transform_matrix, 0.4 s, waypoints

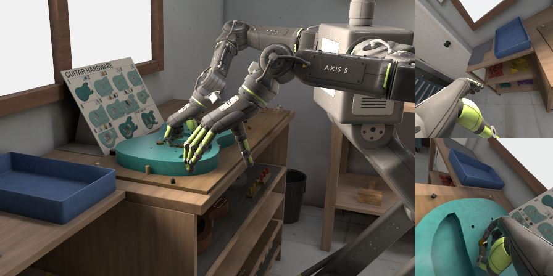R 510 -72 51, 0 0 -100, 98 20 0, 7, tips 17 30 107, 19 61 108, 7 44 64, -10 41 57, -22 41 52. L 418 421 184, 0 0 -100, -99 -11 0, 96, tips 15 12 123, 21 -106 124, 4 -106 125, -13 -107 122, -28 -104 102. Base. Camera 468 1281 496, -3 -96 -29, -100 3 1
right matrix: -0.199 0.980 -0.003 0.510 0.980 0.199 0.003 -0.072 0.004 -0.002 -1.000 0.051; gripper: 0.007; thumb: 0.017 0.030 0.107; index: 0.019 0.061 0.108; middle: 0.007 0.044 0.064; ring: -0.010 0.041 0.057; little: -0.022 0.041 0.052
left matrix: 0.115 -0.993 -0.002 0.418 -0.993 -0.115 0.001 0.421 -0.001 0.001 -1.000 0.184; gripper: 0.096; thumb: 0.015 0.012 0.123; index: 0.021 -0.106 0.124; middle: 0.004 -0.106 0.125; ring: -0.013 -0.107 0.122; little: -0.028 -0.104 0.102
base: 0.000 0.000 0.000

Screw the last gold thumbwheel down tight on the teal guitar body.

right matrix: 0.222 0.975 -0.001 0.510 0.975 -0.222 0.004 -0.071 0.004 -0.002 -1.000 0.050; gripper: 0.000; thumb: 0.020 0.048 0.097; index: 0.021 0.043 0.098; middle: 0.007 0.045 0.062; ring: -0.010 0.042 0.056; little: -0.021 0.041 0.051
left matrix: 0.115 -0.993 -0.002 0.418 -0.993 -0.115 0.000 0.421 -0.001 0.002 -1.000 0.184
